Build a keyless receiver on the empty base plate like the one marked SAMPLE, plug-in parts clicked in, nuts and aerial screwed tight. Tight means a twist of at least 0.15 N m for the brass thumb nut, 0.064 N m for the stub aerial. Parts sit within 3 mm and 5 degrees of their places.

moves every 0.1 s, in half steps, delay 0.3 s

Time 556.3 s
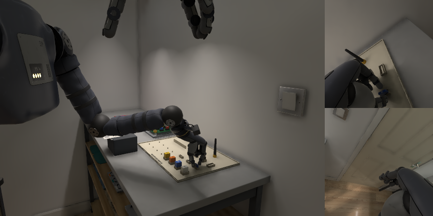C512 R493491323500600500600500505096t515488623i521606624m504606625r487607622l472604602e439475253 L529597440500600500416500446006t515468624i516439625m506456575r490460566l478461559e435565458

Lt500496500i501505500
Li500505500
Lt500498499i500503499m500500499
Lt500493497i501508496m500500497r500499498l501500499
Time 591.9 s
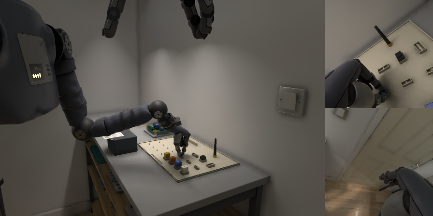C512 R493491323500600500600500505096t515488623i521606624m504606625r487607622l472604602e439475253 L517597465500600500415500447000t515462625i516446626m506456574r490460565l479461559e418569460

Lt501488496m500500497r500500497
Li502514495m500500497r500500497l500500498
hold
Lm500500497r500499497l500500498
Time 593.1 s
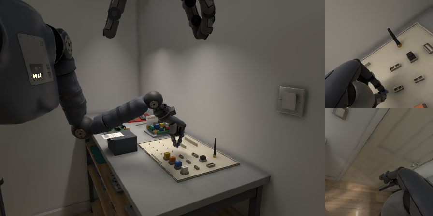C512 R493491322500600500600500505096t515488623i521606624m504606625r487607622l472604602e439475253 L509585472501600500415501447000t515461624i516446626m506455563r490459557l479460552e413568465

L422484574r500499499l500499500
L422486574501500498500
L422490574
L419492574501500498500
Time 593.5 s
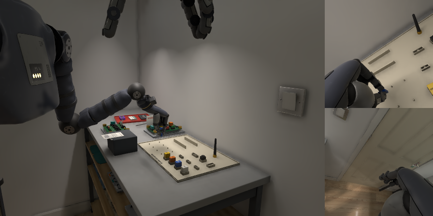C512 R493491323500600500600500505096t515488623i521606624m504606625r487607622l472604602e439475253 L491580488502600501415502447000t515461624i516446626m506455563r490458556l478459551e396565474

L419494574503500500500
L422496574503500500500
L422498574501500498500
L422500574501500498500
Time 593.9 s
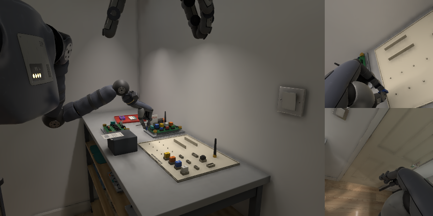C512 R493491323500600500600500505096t515488623i521606624m504606625r487607622l472604602e439475253 L475578502504600501415504447000t515461624i516446626m506455563r490457556l478458551e381561477

L420502575501500498500
L420504575501500498500
L419506574501500498500
L420508572501500498500
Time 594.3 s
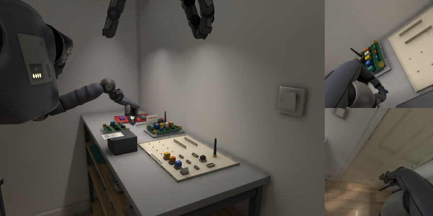C512 R493491323500600500600500505096t515488623i521606624m504606625r487607622l472604602e439475253 L458578519505600502415505447000t515461624i516446626m506455563r490457556l478458551e365553477

L422510574501500498500
L422512574503500500500
L422518574503500500500
L423524572501500498500
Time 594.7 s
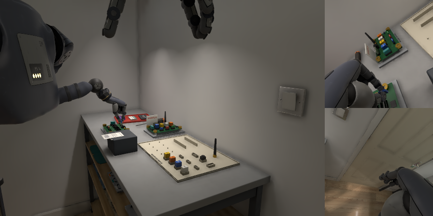C512 R493491323500600500600500505096t515488623i521606624m504606625r487607622l472604602e439475253 L440579535506600503415507448000t515461624i516446626m506455563r490457556l478458551e353545476

L434530561501500498500
L454534541501500498500
L476528522
L491514508
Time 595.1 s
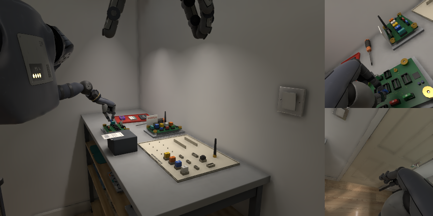C512 R493491323500600500600500505096t515488623i521606624m504606625r487607622l472604602e439475253 L421585552508600504415509448000t515461624i516446626m506455563r490457556l478458551e348539476

hold
hold
hold
L501504498502502501500
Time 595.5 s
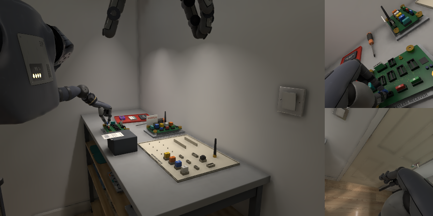C512 R493491323500600500600500505096t515488623i521606624m504606625r487607622l472604602e439475253 L418588555508600504415509448000t515461624i516446626m506455563r490457556l478458551e349540477

L503508500
L502508501500502503500
L500506500
hold
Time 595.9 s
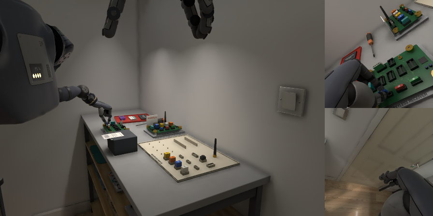C512 R493491323500600500600500505096t515488623i521606624m504606625r487607622l472604602e439475253 L418589555508600505415509449000t515461624i516446626m506455563r490457556l478458551e349540477

hold
hold
L500506500t503484494i503517493
L500510500t503483494
L500508500
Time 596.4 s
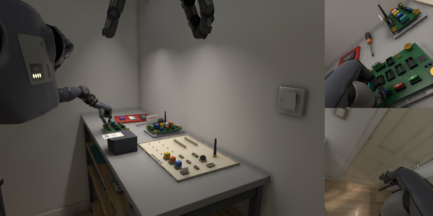C512 R493491323500600500600500505096t515488623i521606624m504606625r487607622l472604602e439475253 L418590555507600505414508449000t515461624i516446626m506455563r490457556l478458551e349540477

Li503517493
L500506500500500500500
hold
Lt503479491i504521490
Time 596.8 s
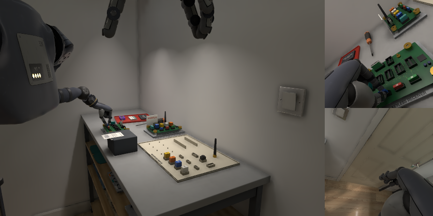C512 R493491322500600500600500505096t515488623i521606624m504606625r487607622l472604602e439475253 L418591555507600505414509449000t515460624i516446626m506455563r490457556l478458551e349541477

L498506499501500498500t505468484i507532482m500500501r500500501
L496508499t506464480i508536478
L496510499501500496500i508536477m500501500r500499500
L496510499501500496500m500500499
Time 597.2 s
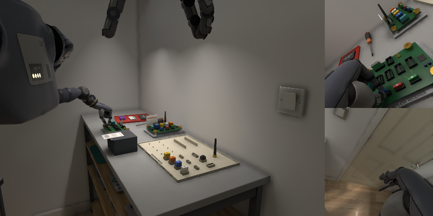C512 R493491323500600500600500505096t515488623i521606624m504606625r487607622l472604602e439475253 L418591555507600506414509449000t515460624i517447626m506455563r490457556l478458551e349541476

Li508537477
hold
hold
L497512500
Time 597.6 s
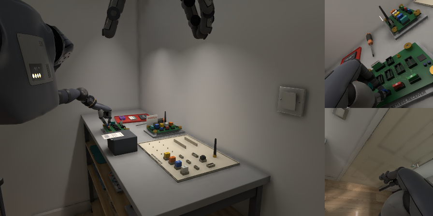C512 R493491322500600500600500505096t515488623i521606624m504606625r487607622l472604602e439475253 L418591555510599507415512450000t515459624i516446626m507455563r490457556l478458551e349542475

L497514500
L497516498
L497518498
L497518500
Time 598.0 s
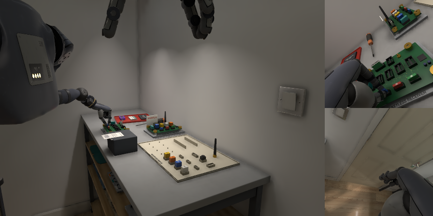C512 R493491322500600500600500505096t515488623i521606624m504606625r487607622l472604602e439475253 L418591555510599507415513449000t515459624i516446626m507455563r490457556l478458551e349542475

hold
hold
L496520499t506465480i508539475
L496522499499500502500t506464479i509539474
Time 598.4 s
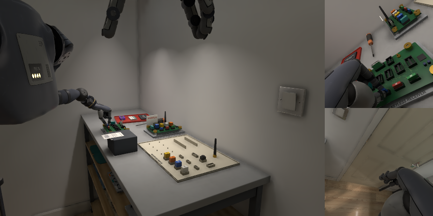C512 R493491322500600500600500505096t515488623i521606624m504606625r487607622l472604602e439475253 L418592555511599508415513449000t515459623i516446626m507455563r490457556l478458551e349542475

L494524498500500500500
L494526498
L494526498497500500500t506464478
hold
hold
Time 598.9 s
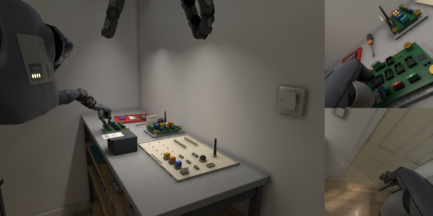C512 R493491322500600500600500505096t515488623i521606624m504606625r487607622l472604602e439475253 L418592555512599509415514450000t514458623i516445626m507455563r490457556l478458551e349543474

L494522501
L494522501499500502500
L494522501501500498500i510543472
L491524498503500492500
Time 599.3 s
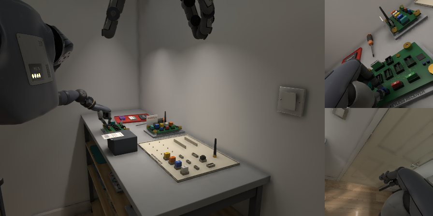C512 R493491322500600500600500505096t515488623i521606624m504606625r487607622l472604602e439475253 L418592554512599508415515449000t514456622i516444626m507455563r490457556l478458551e349543473

L490528500504500491500
L490530500502500494500
hold
L493526502499500502500
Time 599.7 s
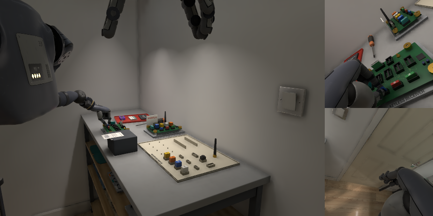C512 R493491322500600500600500505096t515488623i521606624m504606625r487607622l472604602e439475253 L417593554517598512416521450000t514454621i516442626m507455563r490457556l478458551e350545470

hold
hold
L498518503t506472483i510545473
L498512503497500500500t506473484i509544474
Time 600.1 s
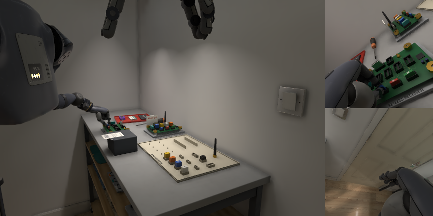C512 R493491322500600500600500505096t515488623i521606624m504606625r487607622l472604602e439475253 L417593554520597514416524451000t514452620i516441627m507455563r490457556l478458551e350546469

L499508504t506474485i509543475
L500504503t506474486i509542477
Lt505474486i508541478
L499504502t505474486i508540478
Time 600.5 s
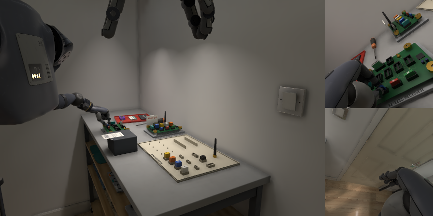C512 R493491322500600500600500505096t515488623i521606624m504606625r487607622l472604602e439475253 L417593554521597513417525451000t514452620i516441627m507455563r490457556l478458551e350546468

hold
hold
L500504503498500506500t504479489i506534483
L502504504496500509500t503483492i505530487
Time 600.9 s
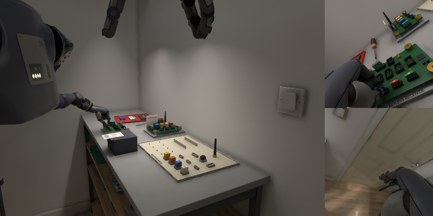C512 R493491322500600500600500505096t515488623i521606624m504606625r487607622l472604602e439475253 L417593554520597513417524450000t514453621i516441627m507455563r490457556l478458551e349546468

L504502505494500511500t503486494i504526489
L505502504494500511500t503488495i504524491
Lt502489495i503522491
L500504503t502489496i503520493
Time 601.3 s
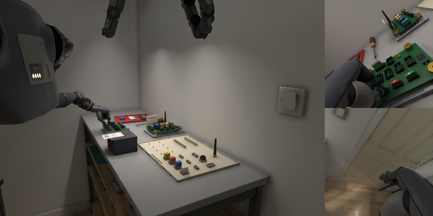C512 R493491322500600500600500505096t515488623i521606624m504606625r487607622l472604602e439475253 L417593554517598511416521450000t514454622i516441627m507455563r490457556l478458551e349544470

L499504502499500502500t502489496i503518494
L499504502t502489496i503517494
Lt502490496i503517494
Lt502492497i502515495
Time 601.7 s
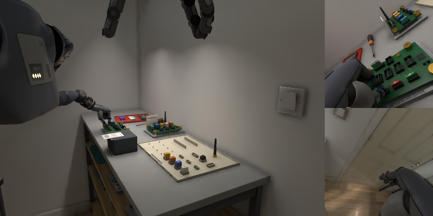C512 R493491322500600500600500505096t515488623i521606624m504606625r487607622l472604602e439475253 L417592554513599509415516449000t514456623i516443627m507455563r490457556l478458551e349543473

L500504503499500502500t502494498i502511496
L502502504496500505500t502496499i502509497
L502502504497500508500t501498500i501508498m500501502r500501501l501501501
L505502504498500506500t501499500i501507498m500501503r500501502l501501502
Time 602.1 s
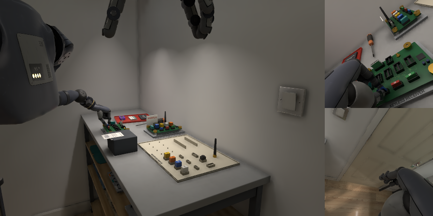C512 R493491322500600500600500505096t515488623i521606624m504606625r487607622l472604602e439475253 L417592554513599508415515449000t514456623i516442627m507455563r490457556l478458551e349543473

Lt501499500m500501504r500501503l501501503
Lt501499499m500500504r500501503
Li501505499m500500503r500501503l500501503
Lt501498500i500504499m500500503r500501503
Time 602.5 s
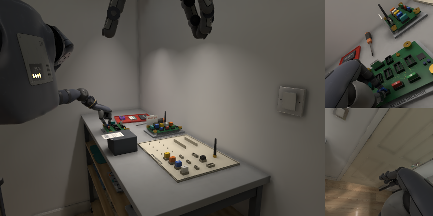C512 R493491323500600500600500505096t515488623i521606624m504606625r487607622l472604602e439475253 L418592555509599506415511449000t514460624i516444626m507456566r490458558l479459553e349541475

Lt501498500l500501502
Lm500500502r500501502
Lt500498499i500502499r500500501
Lt500499500i500501500m500500499r500500499
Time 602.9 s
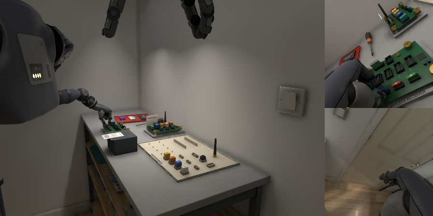C512 R493491323500600500600500505096t515488623i521606624m504606625r487607622l472604602e439475253 L418592555509599506415511449000t514461624i516445626m507456570r490459562l478460556e349541475

Lt500501500i500499500m500500499l500500499
Lt500502500i500498500
Lt500504500i500497500
Lt500505500i499495500
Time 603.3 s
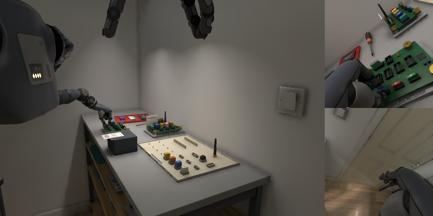C512 R493491323500600500600500505096t515488623i521606624m504606625r487607622l472604602e439475253 L418592555509599506415511449000t514462625i516444627m507456570r490459562l478461556e349541475

Lt500503500m500500502r500500502l501500502
Lt501502500i500497499m500501503
Li500499499m500501503r500501503
Lm500500502r500500502l500500502
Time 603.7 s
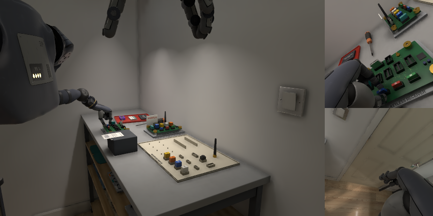C512 R493491323500600500600500505096t515488623i521606624m504606625r487607622l472604602e439475253 L418593555509599506415511449004t514466624i515440626m507456570r490459562l478461556e349542475

Lm500500502r500500502
hold
Lr500500501l500500501
hold
hold
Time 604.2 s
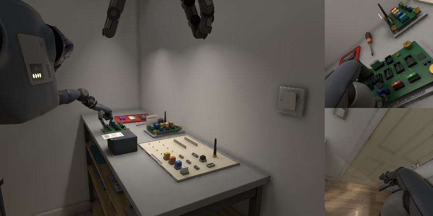C512 R493491323500600500600500505096t515488623i521606624m504606625r487607622l472604602e439475253 L418593555509599506415511449004t515467624i516439625m507457574r490460566l478461559e349542475

L501492498496500505500
L503484500494500508500
L503480502493496510500
L502482504494490508500
L500488503496492505500
hold
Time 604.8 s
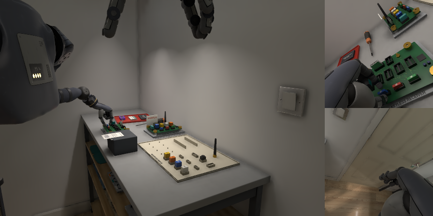C512 R493491323500600500600500505096t515488623i521606624m504606625r487607622l472604602e439475253 L418590555505600503414506449004t515467624i516439625m507457574r490460566l478461560e349539479

L500498500
Lt500496500i500503500
Lt500495500i500504500
Lt500495500i501505500
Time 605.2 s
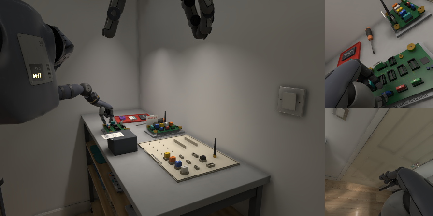C512 R493491323500600500600500505096t515488623i521606624m504606625r487607622l472604602e439475253 L418588555502600501417502445004t515467624i516439625m507457574r490460566l478461560e349538480

Lt500495500i501505500
Lt500495500i501505500
Lt500495500i500505500
Lt500497499i500503499
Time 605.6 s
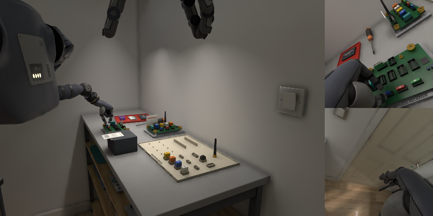C512 R493491323500600500600500505096t515488623i521606624m504606625r487607622l472604602e439475253 L418588555502600501417502445000t515462624i516443625m507457574r490460566l478461560e349538480

L500504500t501487495i502512495m500500498r500500498l501500499
L500508500t502484494i503515494m500500497r500500497l501500497
L500510500t501494499i501505499m500500497
L500510500t500496499i500504499m500500497r500500497l501500497
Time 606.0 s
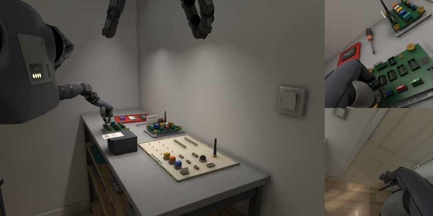C512 R493491323500600500600500505096t515488623i521606624m504606625r487607622l472604602e439475253 L418588555502600501417502445000t515459625i516447626m507457574r490460566l478461560e349538480

L500512500t500493498i500508497m500500497r500500497l500500498
L497514500r500499498l500499499
L497514500t501493498r500499500
L499514502m500500501
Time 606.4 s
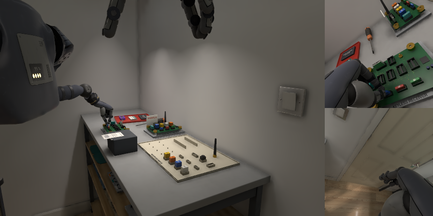C512 R493491322500600500600500505096t515488623i521606624m504606625r487607622l472604602e439475253 L418589555502600502417502445000t515457624i517446626m507457571r490460563l479461557e349539480

Ll500500501
hold
hold
L497514500
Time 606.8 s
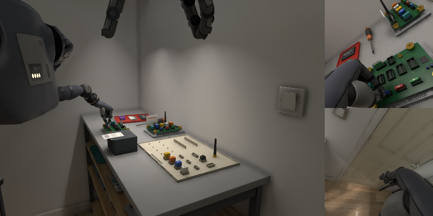C512 R493491322500600500600500505096t515488623i521606624m504606625r487607622l472604602e439475253 L418590555502600502417503445000t514456624i516446626m507457569r490459561l479460556e349539480

L496514499r500500501
L494516498
hold
hold
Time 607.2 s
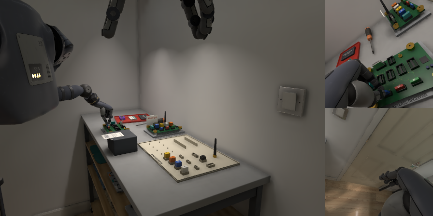C512 R493491322500600500600500505096t515488623i521606624m504606625r487607622l472604602e439475253 L418590555502600502417503445000t514456624i516446626m507457570r490459562l479460556e349539479

L498516499
hold
hold
L500518500
hold
